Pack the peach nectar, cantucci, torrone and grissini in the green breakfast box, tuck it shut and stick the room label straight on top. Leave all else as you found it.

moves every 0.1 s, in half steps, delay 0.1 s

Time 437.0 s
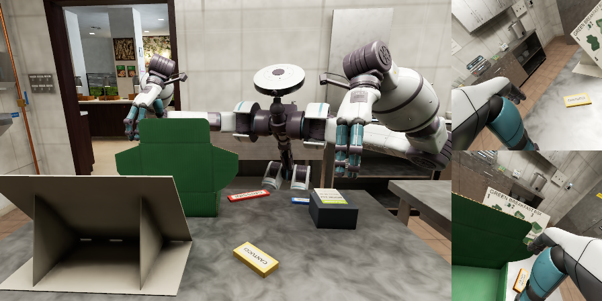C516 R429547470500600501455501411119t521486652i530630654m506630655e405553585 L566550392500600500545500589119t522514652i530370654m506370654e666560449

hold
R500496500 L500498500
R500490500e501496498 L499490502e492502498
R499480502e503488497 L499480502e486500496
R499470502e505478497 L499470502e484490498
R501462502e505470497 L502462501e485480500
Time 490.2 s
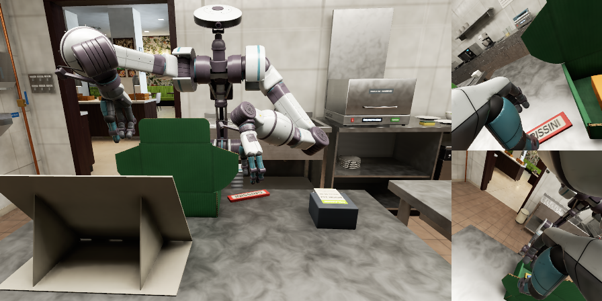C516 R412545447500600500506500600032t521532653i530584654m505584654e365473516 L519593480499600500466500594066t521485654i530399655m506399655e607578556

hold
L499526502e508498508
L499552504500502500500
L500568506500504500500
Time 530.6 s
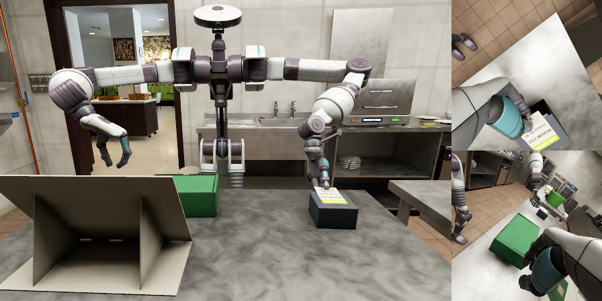C516 R400571458497600497600503497020t522538653i530578655m506579655e331500556 L584597458492534406497406466000t522451653i530434654m506433654e656498564

L502486501513500499500
L500478500519500499500e497480489
L501474498521500499500
L501464498515500500500
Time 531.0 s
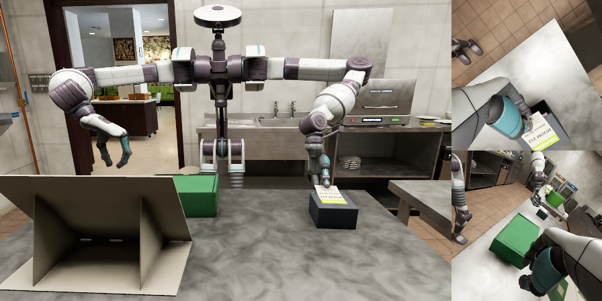C516 R400571458497600497600503497020t522538653i530578655m506579655e331500556 L584595458492543410496409458000t522451653i530434654m506433654e655496563

L500460500
L496450501
L492440500
L484426500
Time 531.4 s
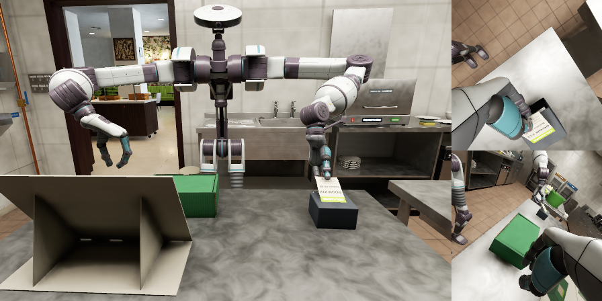C516 R400571458497600497600503497020t522538653i530578655m506579655e331500556 L584586458492547412496411454000t522451653i530434654m506433654e656493565

L472424503
L447438504
L424462506e481486447
L403484507500498500500
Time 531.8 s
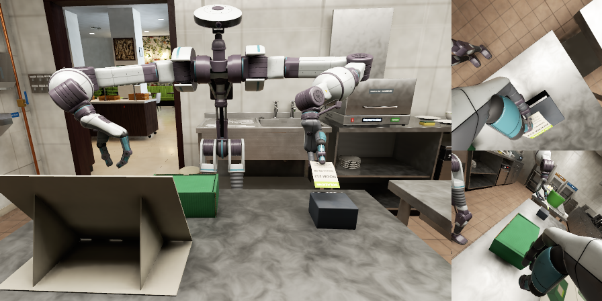C516 R400570458497600497600503497020t522538653i530578655m506579655e331500556 L576573459491547412496412454000t522451653i530434654m506433654e656490565

L395494507
L390500510502498501500
L390500510
L389500512500498500500t500495499e440496399
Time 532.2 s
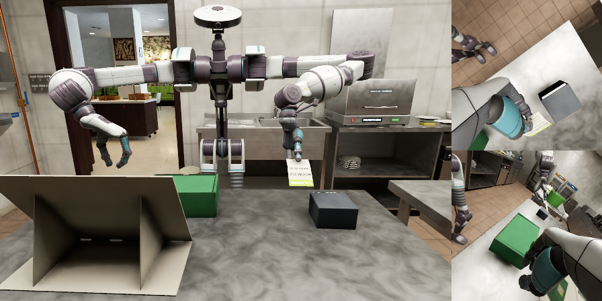C516 R400571458497600497600503497020t522538653i530578655m506579655e331500556 L556572461493547412496412453000t522451653i530434654m506433654e649489549

L389500512e432496399
L389500512e427500402
L389502512502500501500e422506404
L390500510e415506407
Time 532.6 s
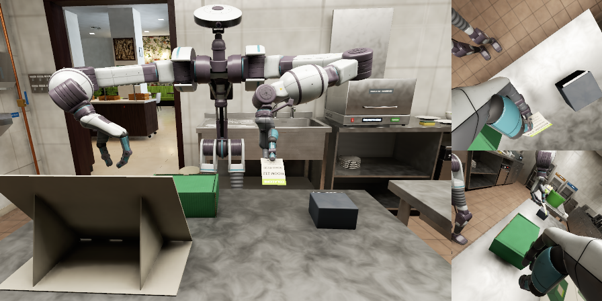C516 R400571458497600497600503497020t522538653i530578655m506579655e331500556 L534572464494547412497412453000t522451653i530434654m506433654e636489529

L390496510500498500500e409504409
L389500512e403508414
L389502512e400510419
L390500510
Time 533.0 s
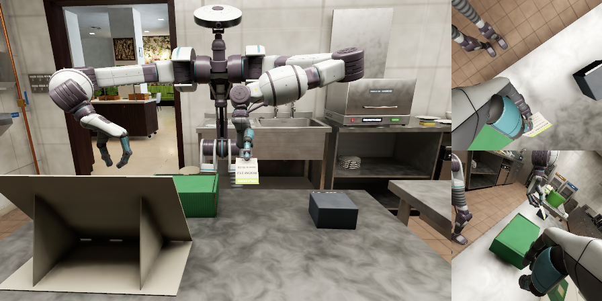C516 R400571458497600497600503497020t522538653i530578655m506579655e331500556 L512572466495547412497412453000t522451653i530434654m506433654e618490510

L391500512502498501500
L391500512
L389500512
L391500512500498500500
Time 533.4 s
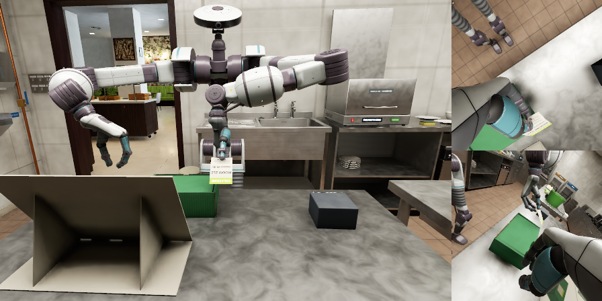C516 R400570458497600497600503497020t522538653i530578655m506579655e331500556 L490572469496548412497412452000t522451653i530434654m506433654e597493497

L391498512e385506457
L389498512e385506465
L391500512499500502500e387508472
L393502513
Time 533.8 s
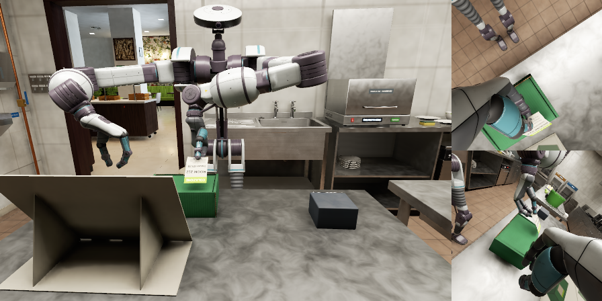C516 R400570458497600497600503497020t522538653i530578655m506579655e331500556 L468571471497548412498412452000t522451653i530434654m506433654e573495488

L402506511500498500500
L428516507
L455528505
L484538506
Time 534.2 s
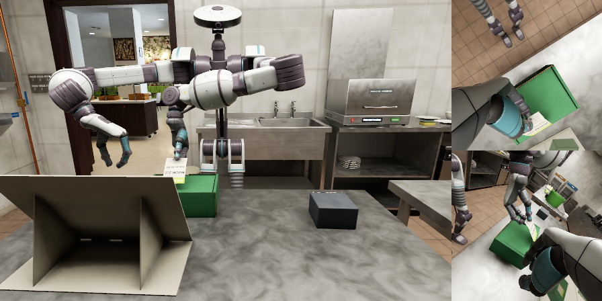C516 R400570458497600497600503497020t522538653i530578655m506579655e331500556 L451574473499548412498412452000t522451653i530434654m506433654e553498485

L498538508
L503534511
L502530515
L499520512
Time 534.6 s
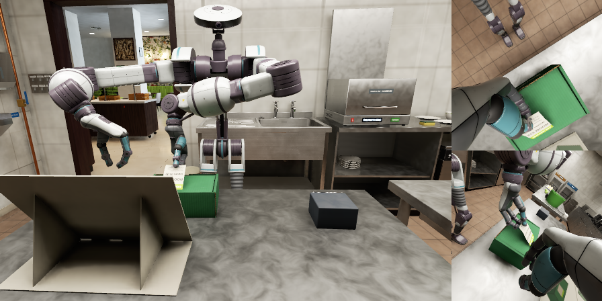C516 R400570458497600497600503497020t522538653i530578655m506579655e331500556 L450581475498548412499412452000t522451653i530434654m506433654e550502485

hold
hold
hold
hold
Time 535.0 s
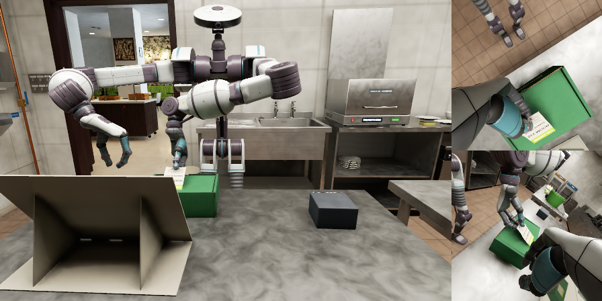C516 R400570458497600497600503497020t522538653i530578655m506579655e331500556 L449583476498548412499412452000t522451653i530434654m506433654e549504485

hold
R537508500 L504500499
R575516499 L507500498499502502500
R600520498 L511500499
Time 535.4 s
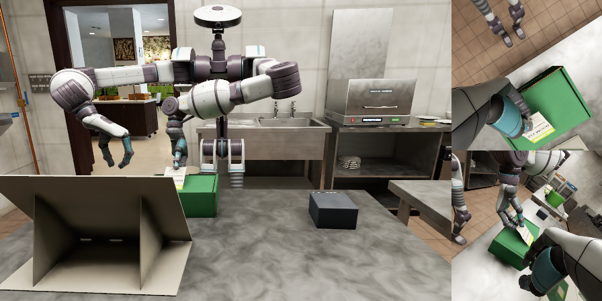C516 R404571458497600497600502497020t522538653i530578655m506579655e331501556 L450582476498548412499412452000t522451653i530434654m506433654e550504485

R599518496e526508459 L513500497
R598518497e528506456
R596518499e530506456
R594520498e530512456
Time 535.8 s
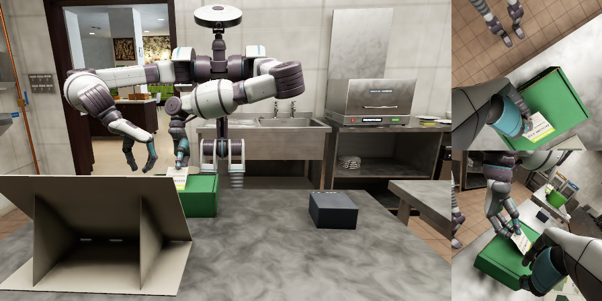C516 R424575457497600498600503497020t522538653i530578655m506579655e336503547 L452582476497548412499412452000t522451653i530434654m506433654e552504485

R592520498e533512455
R585522498e532514459
R575520498e530512465
R554524498e525512476
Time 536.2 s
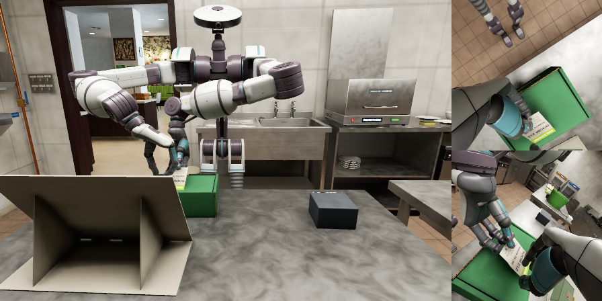C516 R442579457497600497600503497020t522538653i530578655m506579655e343505538 L451583476497548412499412452000t522451653i530434654m506433654e552504485

R537528502e519514482
R518528501e510514492 L498500499
R506528502e503514497 L499500498
R500526500e502512501 L500500494
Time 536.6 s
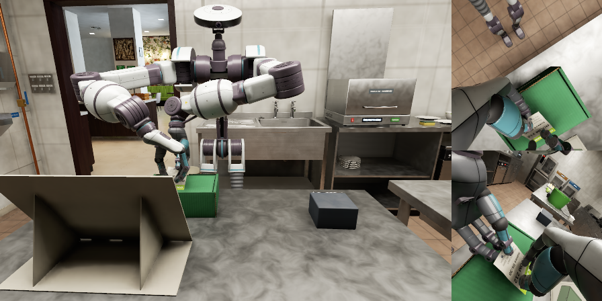C516 R449585457497600498600503497020t522538653i530578655m506579655e347508533 L451583476497548412499412452000t522451653i530434654m506433654e552504485

R500524500e502510501 L500500492
R501514498
R500508500
hold
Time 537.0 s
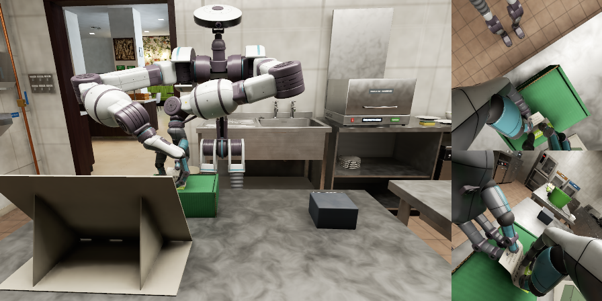C516 R449589457497600497600503497020t522538653i530578655m506579655e348509533 L451583475497548412499412452000t522451653i530434654m506433654e552504485

hold
hold
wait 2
R500498500
hold
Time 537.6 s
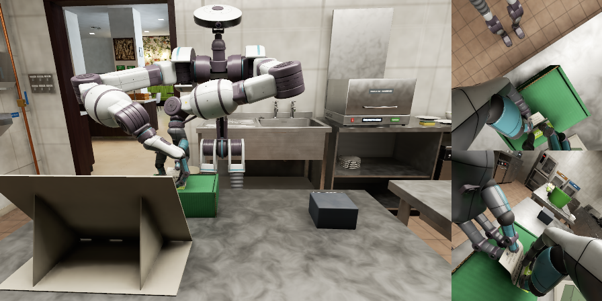C516 R449589457497600497600503497020t522538653i530578655m506579655e348510533 L451582475497548412499412452000t522451653i530434654m506433654e552504485

hold
hold
R500502500 Lt500496499
Lt500499500i500501500m500501500
R500502500 L500498500t500501500i500499500m500499500
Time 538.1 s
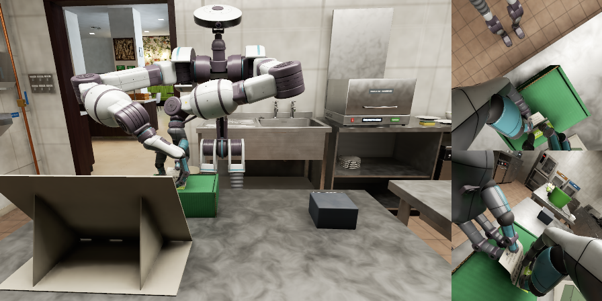C516 R449589457497600497600503497020t522538653i530578655m506579655e348510533 L451582475497548412499412452000t522451653i530434654m506433654e552504485

L501496498
L501494496t500501500i500499500m500499500
Lt500501500i500498500m500499500
L501496498t500503500i500496500m500497500
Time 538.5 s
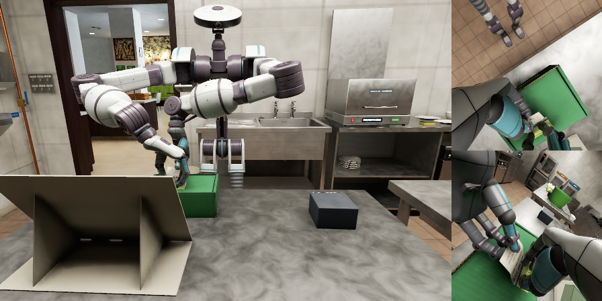C516 R449589457497600497600503497020t522538653i530578655m506579655e348510533 L451582475497548412499412452000t522452653i530433654m505432654e553503485

L500496500t500507500i500491500m500493500
L500496508t500510500i500486500m500490500
L500498516t500512500i500483499m500489500
Ri500501499 L500498523t500510500i500484499m501488500
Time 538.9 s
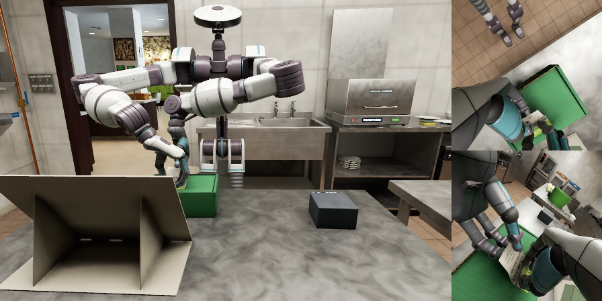C516 R449589457497600497600503497020t522538653i530578655m506579655e348510533 L451581475497548412499412452013t521458653i530425654m505425655e553503485

L500498525i500495500m501491499
L500498525i500502501m501493499
Ri500500501 L500498523
L500498523m500499500
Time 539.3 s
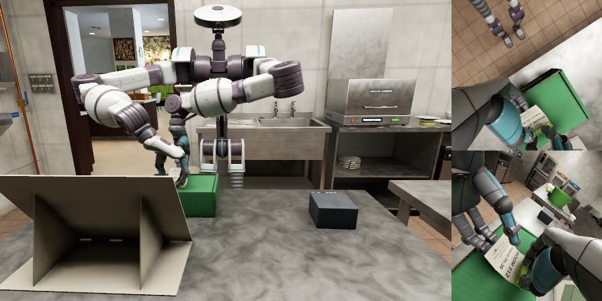C516 R449589457497600497600503497020t521538653i530578654m506579655e348510533 L451581479497548412499412452035t521468653i530413654m506412654e552503485

L501498521i500502500m499501500
L500498515m499502501
L500498506m499503501
R500502500
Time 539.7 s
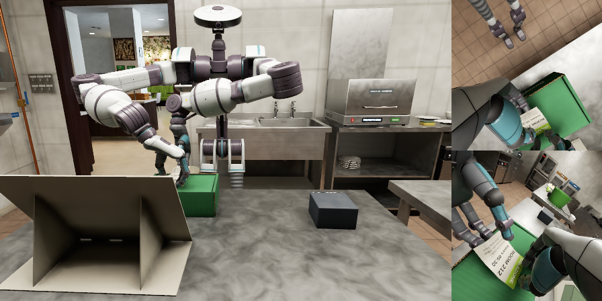C516 R449589457497600497600503497020t521538653i530578655m506579655e348510533 L452580483497548412499412452034t521468653i530415655m506412654e551504485

Lm500503500
hold
hold
Ri500501499
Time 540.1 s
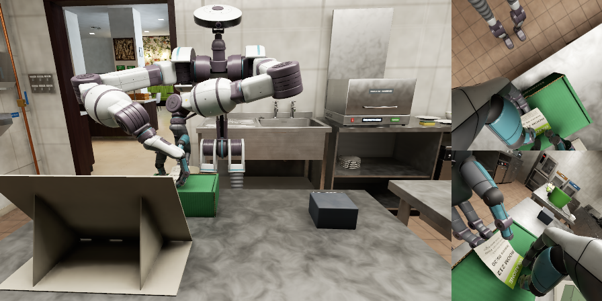C516 R449589457497600497600503497020t521538653i530578655m506579655e348510533 L452580484497548412499412452033t521468653i530416655m506415655e551504485

R500500500 Lt500499500i500502500m500501500
R500488500 Lt500496500i500505500
R501472496 L500502500
R500458485i500500501 L499504502t500496500i500505500
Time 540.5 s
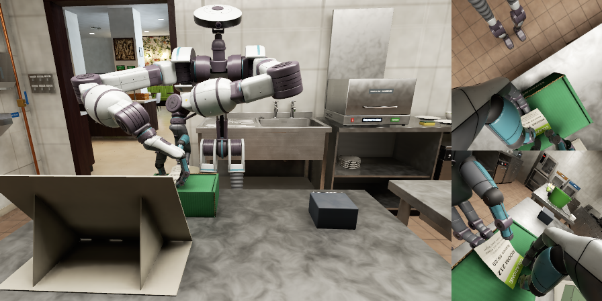C516 R449589457497600497600503497021t521538653i530578654m506579655e348510533 L452580484497548412499412452030t521467653i529418655m506416655e551504485

R500456477 L501506504t500496500i500505500
R499470481 L501506504t500496500i500505500
L501506502t500496500i500505500
L499506502t500496500i500505500
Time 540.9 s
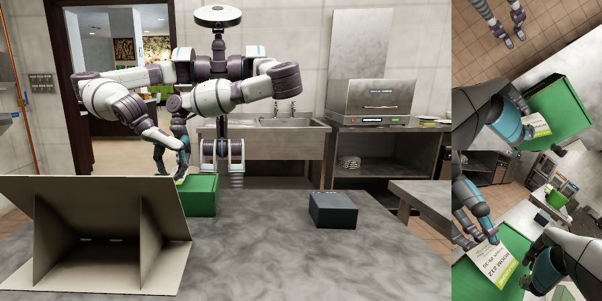C516 R449581453497600497600503497021t521538653i530579655m506579655e348507532 L452581484497548412499412452021t522462653i529424655m506416655e551504485

L499506502t500496500i500505500
L499506504t500496500i500506500
L501506504t500496500i500506500
L501506504t500496500i500505500
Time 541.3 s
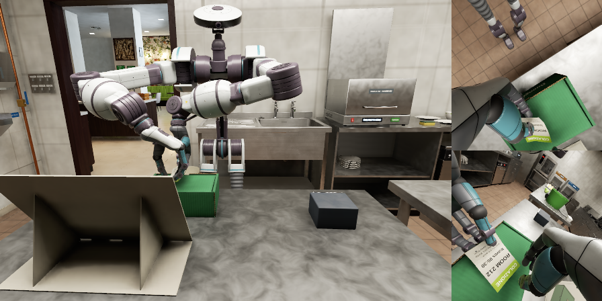C516 R448581453497600497600503497021t521538653i530579655m506579655e348507532 L452582485497548412499412452013t522457653i529430655m506417655e550505485

Lt500496500m500498500
L499506502t500496500
Lt499496500
Lt500498500
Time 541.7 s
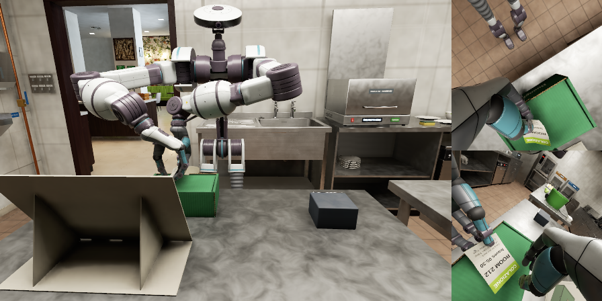C516 R448581453497600497600503497021t521538653i530579655m506579655e348507532 L452583485497548412499412452005t522453653i529435655m506420653e550506485

Lt500498499i500504499m500498501
Lt501495498i500507498m500500501
hold
Lt501494498
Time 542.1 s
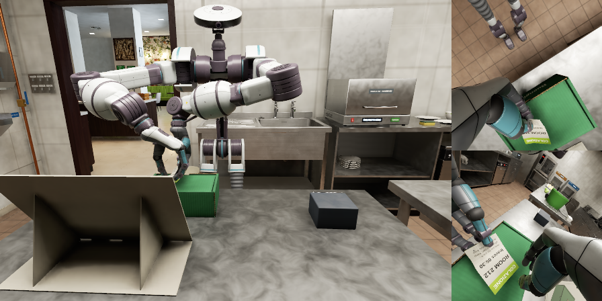C516 R449581453497600497600503497021t521538653i530579655m506579655e348507532 L452583485497548412499412452003t521452653i530436655m506421653e550506485

L500498500t500497499i500502499m500499500
L500492500t500501500i500499500
L501488498
L499486496t500502500i500499500m500499500
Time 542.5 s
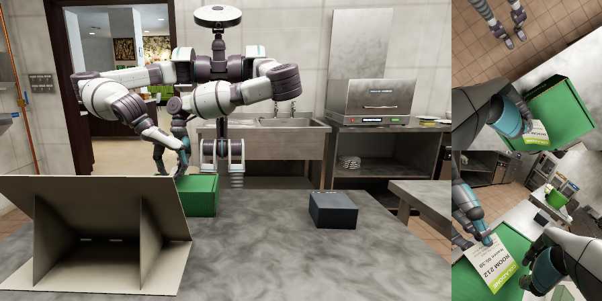C516 R448581453497600497600503497021t521538653i530579655m506579655e348507532 L452583485497548412499412452003t521452653i530436655m506421654e550506485

L501488490i500499500m500498500
L500492485t500502500i500498500
L501494480500502500500t500504500i500494500m500496500
L499494479m500497500
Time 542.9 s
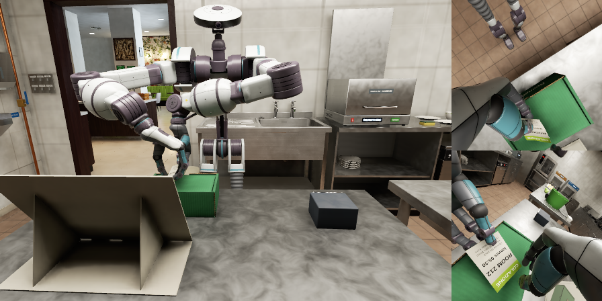C516 R448581453497600497600503497021t521538653i530579655m506579655e348507532 L452580484497548412499412452006t521454653i530435655m506419654e551504485

L499494479i499495500m500499500
L499496481i499497500m500501500
L501498482m500502500
L500500484i500499500m500503500
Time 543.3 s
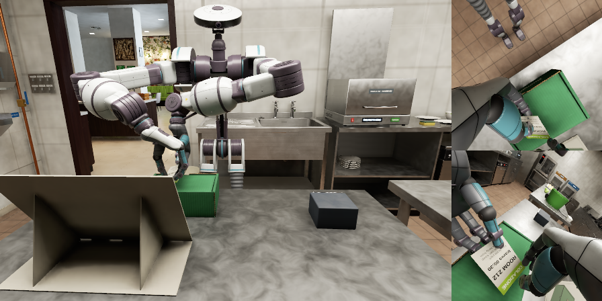C516 R448581453497600497600503497021t521538653i530579655m506579655e348507532 L451579480496548412498412452014t521457653i529429655m506417654e552503485

L500504485m500503500
L499508487i501501500m500503500
L500508492501500498500m500503499
Li500502500
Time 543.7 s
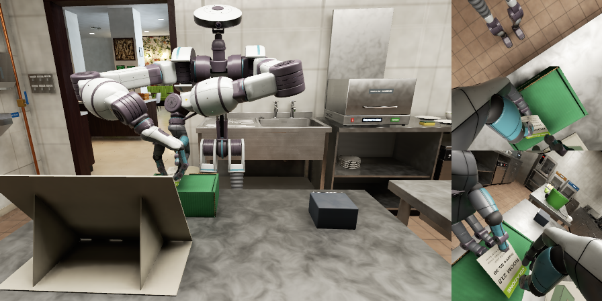C516 R448581453497600497600503497021t521538653i530579655m506579655e348507532 L451580476496548412498412452012t521457653i529428655m506421654e553503485

Lm500503500
L500500500m500503500
Li500501500m500503500
hold
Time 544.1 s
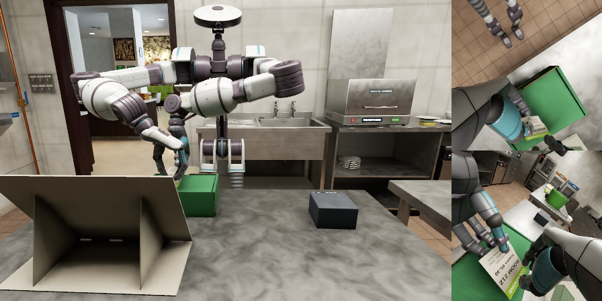C516 R448581453497600497600503497021t521538653i530579655m506579655e348507532 L451580476496548412498412452010t521457653i529430655m506424653e552503485

hold
hold
L502500501501498504500
L506500500500494508500
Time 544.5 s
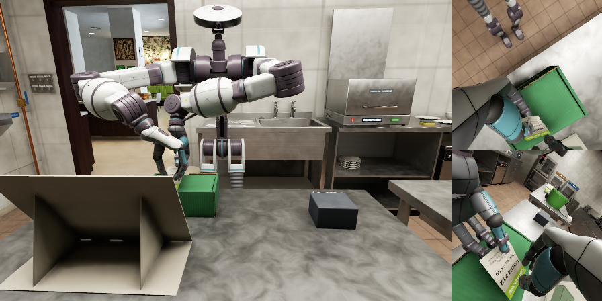C516 R448581453497600497600503497021t521538653i530579655m506579655e348507532 L451580476496548412498412452008t521457653i529431655m506426653e552503485

L508500500501492513500e522504502
L508500500501492513500
L509500498501492513500
L509500498499492510500
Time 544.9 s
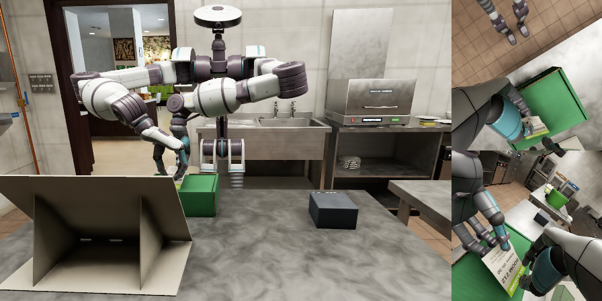C516 R449581453497600497600503497021t521538653i530579655m506579655e348507532 L453580476497549413506413451008t521457653i529431655m506426653e556504485

L506500500499492510500i501500500
L506500500499494510500
R500500500 L504500499500496508500
hold
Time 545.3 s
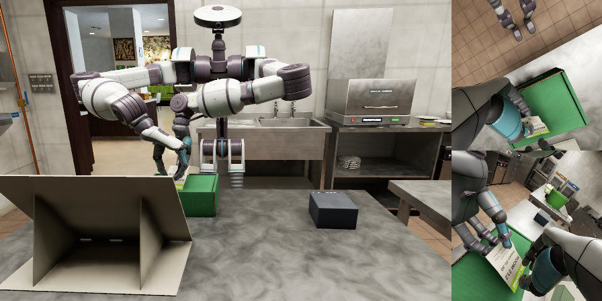C516 R448581453497600497600503497021t521538653i530579655m506579655e348507532 L454580476499548412515414452008t521457653i530431655m506426653e560506486

hold
Li499500500
hold
L498502501
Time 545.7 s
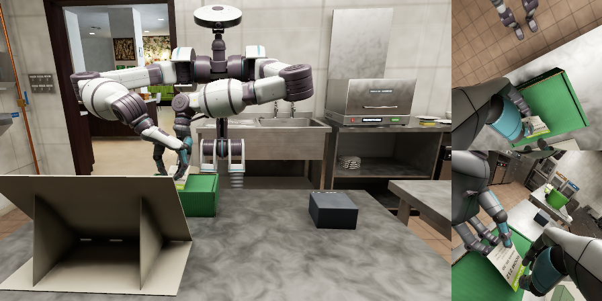C516 R449581453497600497600503497021t521538653i530579655m506579655e348507532 L454580476498548412517414452008t521457653i530431655m506426653e562506486

L495504503501496498500
L493506504501494498500
L491504504501494498500
L491504504499494498500
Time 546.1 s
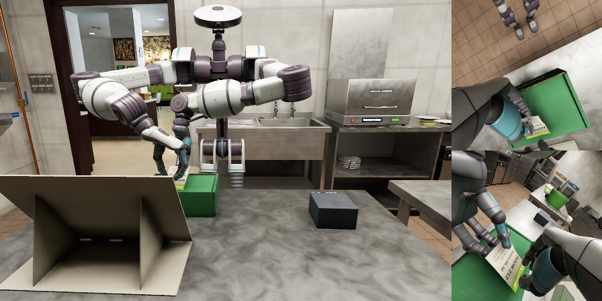C516 R449581453497600497600503497021t521538653i530579655m506579655e348507532 L454581476501549413517414452008t521457653i529431655m506426653e560507486

L491504502499494496500
L491506504501494496500
L491506504501494498500i500499501
L493504502
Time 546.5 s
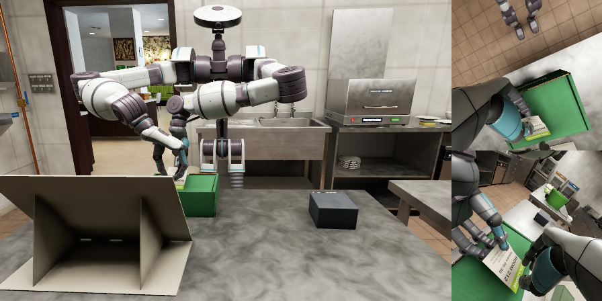C516 R448581453497600497600503497021t521538653i530579655m506579655e348507532 L452582477505548413517413453008t521457653i529431655m506426653e555508486

L498502501498496499500
hold
L500500500500500500500i500501499
hold
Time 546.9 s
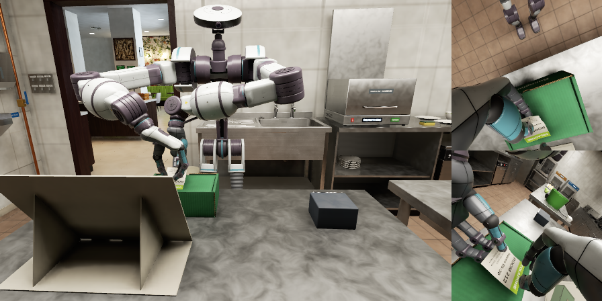C516 R448581453497600497600503497021t521538653i530579655m506579655e348507532 L451582477508548412518413454009t521457653i529430656m506426653e553509486

hold
hold
hold
R497504510502502494500 L502500501500502500500
